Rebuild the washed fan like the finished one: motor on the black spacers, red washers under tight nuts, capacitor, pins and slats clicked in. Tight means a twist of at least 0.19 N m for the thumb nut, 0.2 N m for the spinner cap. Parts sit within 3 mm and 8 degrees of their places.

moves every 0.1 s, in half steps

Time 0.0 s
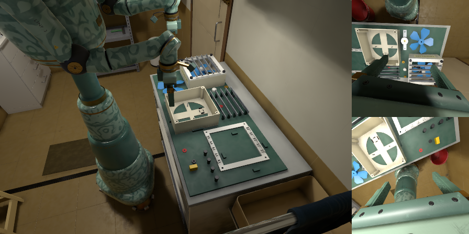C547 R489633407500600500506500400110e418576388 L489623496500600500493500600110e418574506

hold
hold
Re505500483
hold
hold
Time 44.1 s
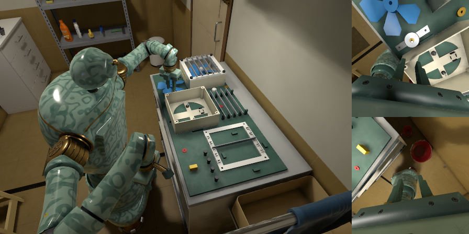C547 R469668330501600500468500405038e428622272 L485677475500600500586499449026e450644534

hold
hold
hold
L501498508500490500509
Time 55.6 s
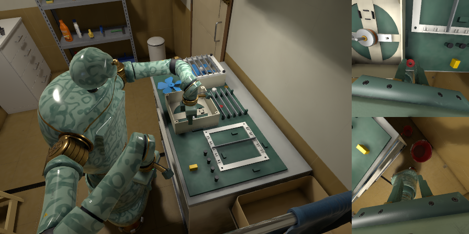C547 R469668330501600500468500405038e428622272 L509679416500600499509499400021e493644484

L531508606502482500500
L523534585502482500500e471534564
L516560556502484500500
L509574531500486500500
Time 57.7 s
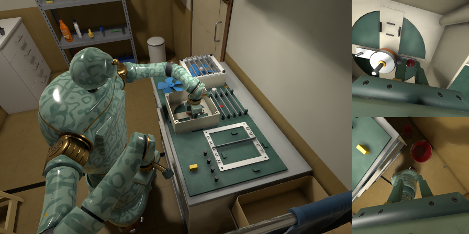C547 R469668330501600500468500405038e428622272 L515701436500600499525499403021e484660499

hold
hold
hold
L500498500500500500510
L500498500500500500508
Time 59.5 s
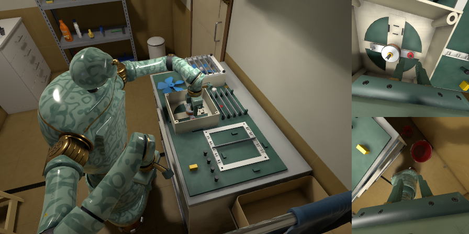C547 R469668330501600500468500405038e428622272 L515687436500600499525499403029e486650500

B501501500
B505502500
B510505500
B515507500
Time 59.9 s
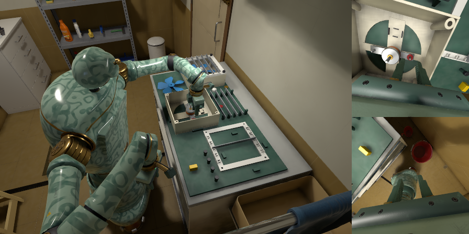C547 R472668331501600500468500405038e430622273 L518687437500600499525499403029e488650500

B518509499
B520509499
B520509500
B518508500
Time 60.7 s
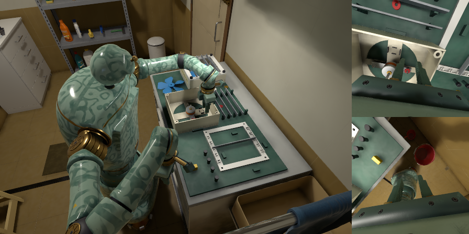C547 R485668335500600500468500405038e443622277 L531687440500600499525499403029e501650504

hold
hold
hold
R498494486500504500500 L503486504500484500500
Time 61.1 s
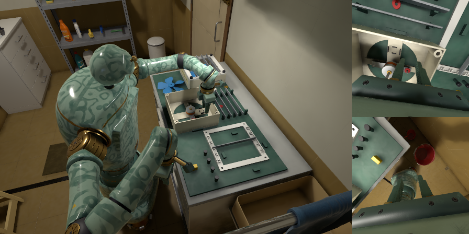C547 R485668335501600500468500405038e443622277 L530687440500600499526499403029e501650504

R494486467500510500500 L507470507500466500496
R491478437500520500500 L524458520500442500500
R492478416500526500500 L543456535500420500500
R491488414500526500500 L559464547500408500497
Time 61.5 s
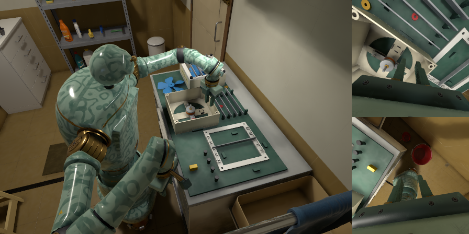C547 R483664321501600501454501411038e433625273 L537679445500600499567499426022e501642506

R492500428500522500500 L566478553500404500495
R494514456500516500500 L569492557500404500500
R499522482 L568502555502404500500
R499516496498502500500 L564512554502408500500
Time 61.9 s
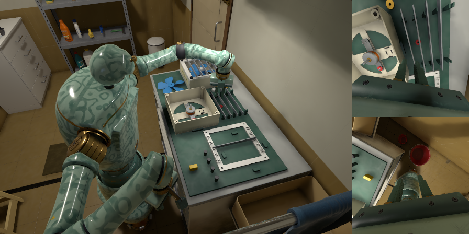C547 R482667313501600501446501416038e426630271 L551678457500600499599500487020e500636507

L557522547502416498500
L538528532500438498500
L517530513500464500500
L505520503
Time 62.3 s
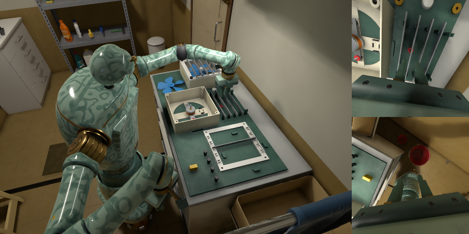C547 R482667313501600501446501416038e426630271 L558684462499600499597501526020e501637506

hold
L498498500500500498500
hold
hold
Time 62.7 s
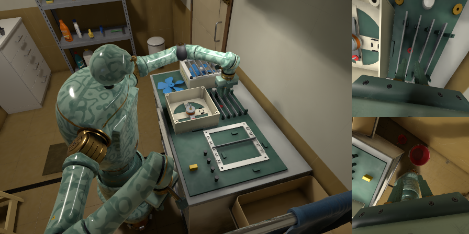C547 R482667313501600501446501416038e426630271 L558684463500600499597500526020e501638506

L500514498
L500528498
L498544498
L498548500
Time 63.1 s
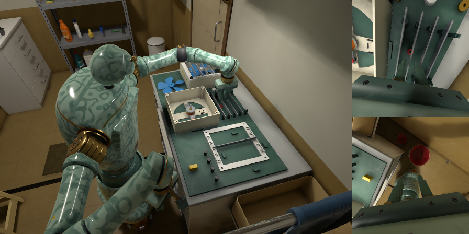C547 R482667313501600501446501416038e426630271 L558689462500600499597500526020e501640506

L498546500
L500536500
L500520498502502500500
hold
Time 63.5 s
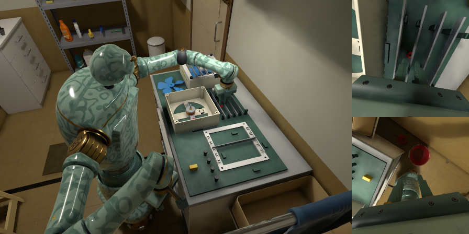C547 R482667313501600501446501416038e426630271 L559697462500600500597500525020e501645506

L498498500
L498498502500500500480
hold
hold
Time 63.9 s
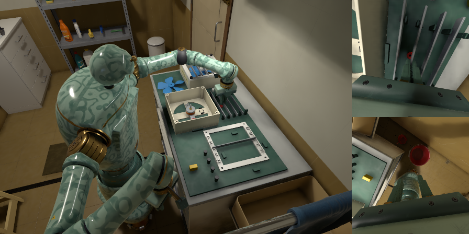C547 R482667313501600501446501416038e426630271 L558697462500600500597500525003e501645506

hold
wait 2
L500482500
L500466498
L499454492500508498500
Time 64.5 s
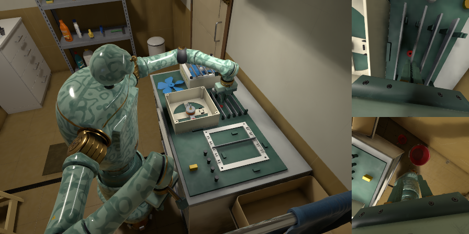C547 R482667313501600501446501416038e426630271 L559693462500600500597500525003e501643506

L499454482500520498500
L501462457500538500500
L504472430502554500500
L503484412502566500500
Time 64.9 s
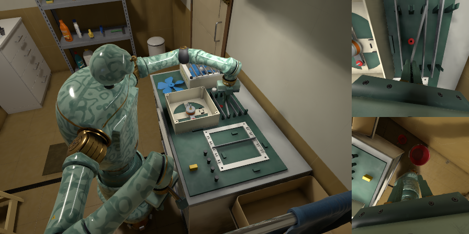C547 R482667313501600500446501416038e426630271 L559686451501600500600499494003e504640500

L502492408502568498500
L502500406502568498500
L504502406502568498500
L504506406502568498500
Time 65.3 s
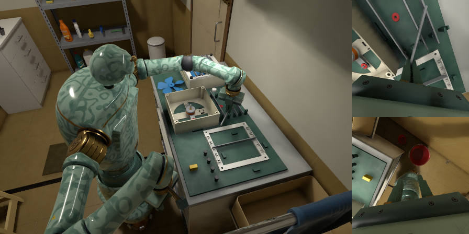C547 R482667313501600500446501416038e426630271 L560686431502600501584499446003e509642485

L502510408502568498500
L502512408500568498500
L503516410500566498500
L504524416502564498500
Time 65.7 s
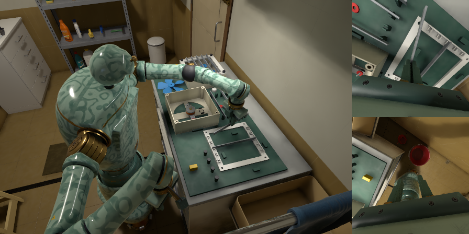C547 R482667313501600500446501416038e426630271 L560689412503600500549499413003e511646467

L501532427502560498500
L500534453502542498500
L501528480500522498500
L501516496
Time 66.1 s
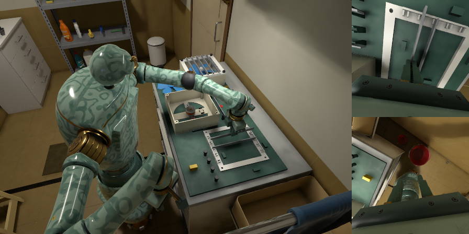C547 R482667313501600500446501416038e426630271 L561696404504600500524500403003e510650456

L500506500500502498500
hold
L498498502500500500500
L500500502
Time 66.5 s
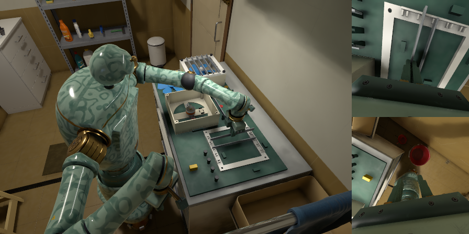C547 R482667313501600501446501416038e426630271 L561696404504600500524499403003e510651456

L500504502
L498512502
L498514502
L498516500
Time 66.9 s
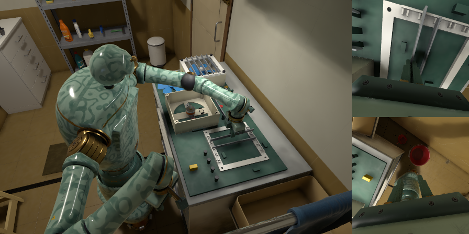C547 R482667313501600501446501416038e426630271 L561699404504600500524499403003e509652456

L498514500
L498512500
L496506501
L494502499
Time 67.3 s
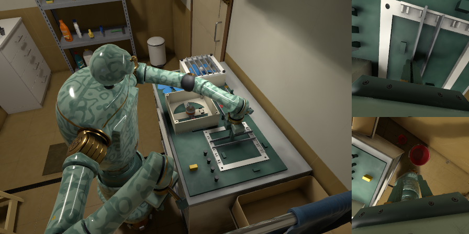C547 R482667313501600501446501416038e426630271 L560701404504600500524499403003e509653457

L496502499498500502500
L498504498499500504500
L500504500499500506500
L500504500
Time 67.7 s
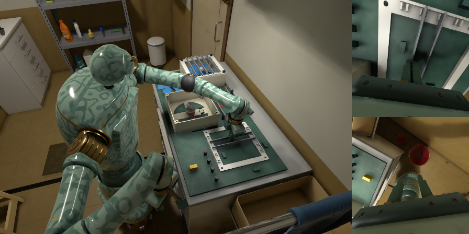C547 R482667313501600501446501416038e426630271 L560702404501600500524500403003e509654456

L500502500498500502500
L498500500
hold
hold
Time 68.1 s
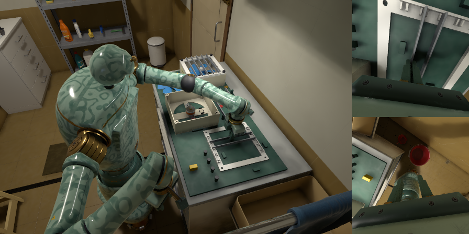C547 R482667313501600501446501416038e426630271 L560702404500600499524499403003e509654455

L498498500500500500517
hold
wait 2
L500496502
L500480502
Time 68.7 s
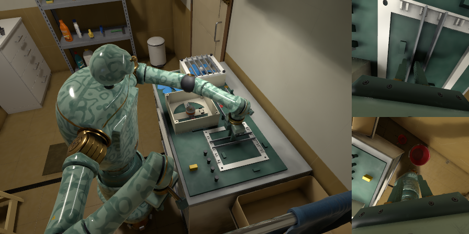C547 R482667313501600501446501416038e426630271 L560702404500600499524499403020e509654455

L499460504500498500504
L498442525500494500500
L497432553500492500505
L496438592500488500500
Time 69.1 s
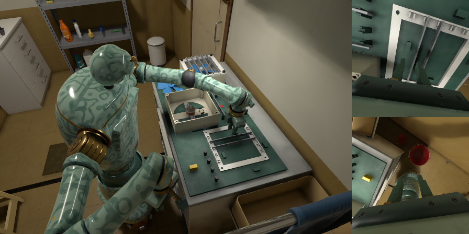C547 R482667313501600501446501416038e426630271 L560692409501600499527499404028e510649461

L493450621500484500505
L492472639500484502500
L490488644500484502503
L491504646500484502500
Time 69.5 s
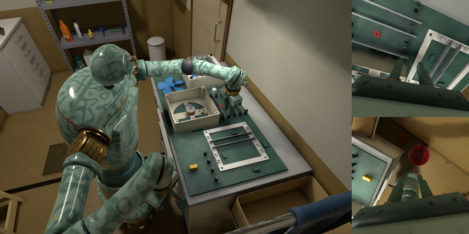C547 R482667313501600501446501416038e426630271 L559684436501600499538499407036e508646486

L492520641500484502500
L493542623500486502500
L494556596502486502500
L496556558502490502500
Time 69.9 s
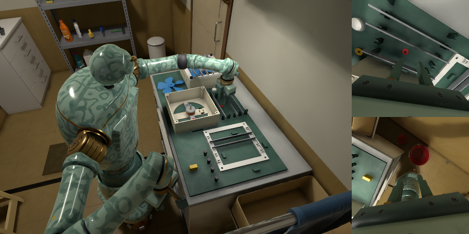C547 R482667313501600501446501416038e426630271 L557692461501600499548499412036e501652504

L498544525
L499526506500498500500
hold
hold
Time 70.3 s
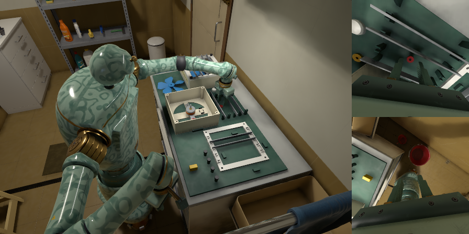C547 R482667313501600501446501416038e426630271 L557698465500600499550499413036e499655506

hold
L498512498
L498526498
L498532500
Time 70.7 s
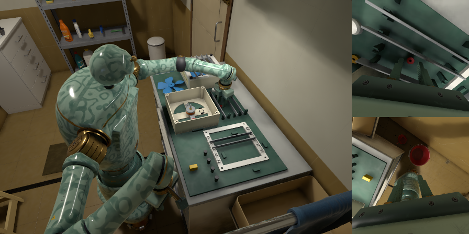C547 R482667313501600501446501416038e426630271 L557702465500600500550500413036e499657506

L498528500
L498518500
hold
hold
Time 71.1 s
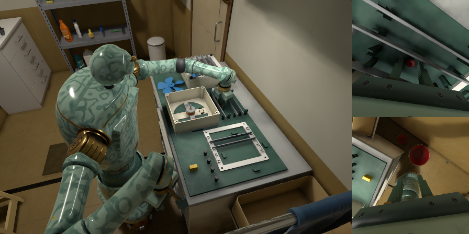C547 R482667313501600501446501416038e426630271 L557705465500600500550499413036e498659506

L500498500500500500481
hold
hold
hold
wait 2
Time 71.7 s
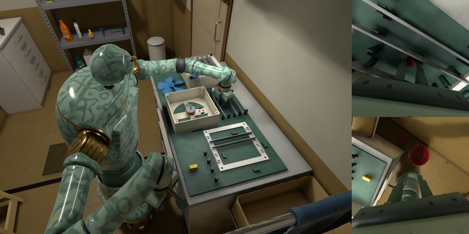C547 R482667313501600501446501416038e426630271 L557705465500600500550500413021e498659506

L498480500
L496456501
L492420499500508500500
L480396499500516500500
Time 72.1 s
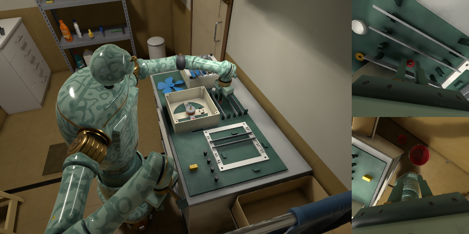C547 R482667313501600501446501416038e426630271 L556693464501600499547499412021e499654507

L457394499500518500500
L429412502500518502500
L399448501500520502500
L376482501500522502500
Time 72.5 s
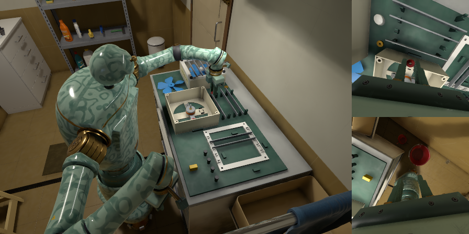C547 R482667313501600501446501416038e426630271 L540678464502600500534499406021e495644515

L366516501501524504500
L366542499499524504500
L378562499499522504500
L396568500500520502500
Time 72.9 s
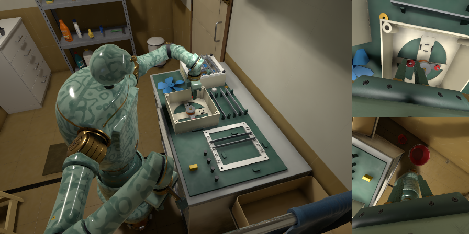C547 R482667313501600501446501416038e426630271 L514687465501600500518500402021e483646527

L433560499500514502500
L467544500498508502500
L490524500
hold
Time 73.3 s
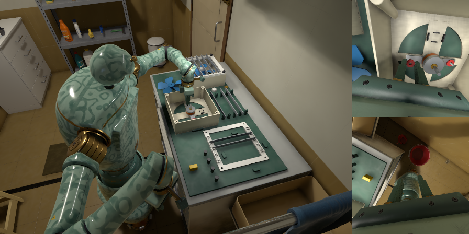C547 R482667313501600501446501416038e426630271 L508695465500600499513499401021e479651530

hold
hold
L498502500
L498504500
L498506500
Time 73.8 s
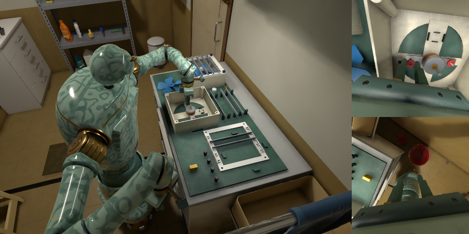C547 R482667313501600501446501416038e426630271 L508696465500600499513499401021e478651530

L500508500
L500510500
L500512500
L498510500
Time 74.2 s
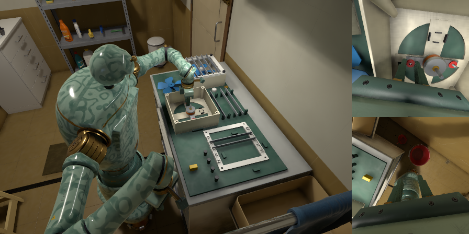C547 R482667313501600501446501416038e426630271 L508698465500600499513499401021e478652530

L500510500
L500510500
L498510500
L498508500
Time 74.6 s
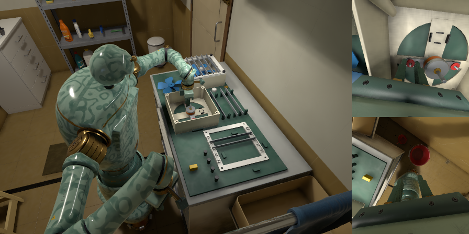C547 R482667313501600501446501416038e426630271 L508700465500600499513499401021e478653530

hold
hold
hold
L500498500500500500510
L500498500500500500508
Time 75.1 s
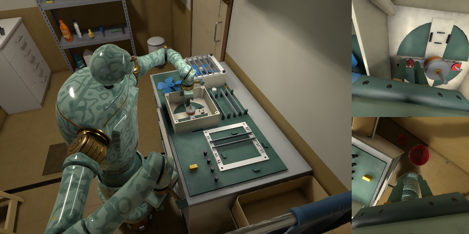C547 R482667313501600501446501416038e426630271 L508701465500600499513499401029e478653530

hold
hold
L498492500
L498476500500496500500
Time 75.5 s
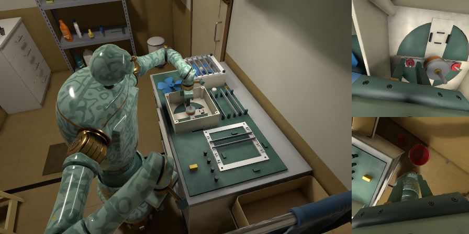C547 R482667313501600501446501416038e426630271 L508700465500600499513499401029e478653530

L507452505502480500500
L519430513504456497500
L541422527506436497504
L565428546508422499500
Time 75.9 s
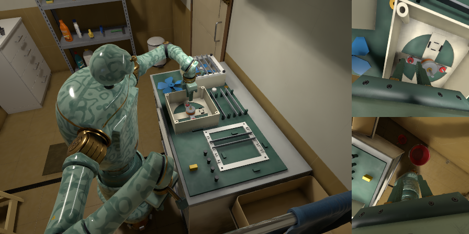C547 R482667313501600501446501416038e426630271 L510690466501600501534500406029e479646530

L587444558508414499500
L599462566506410497500
L606478571508410497504
L608490573508410497500
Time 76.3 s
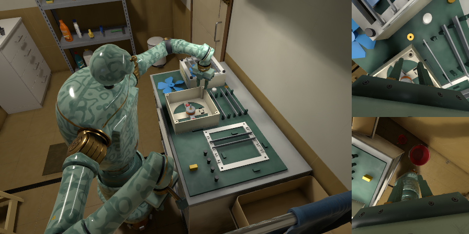C547 R482667313501600500446501416038e426630271 L532679481499600506587504450037e483639527

L608502573508410497500
L608514573510410496500
L606524571510412496500
L603534567509412494500
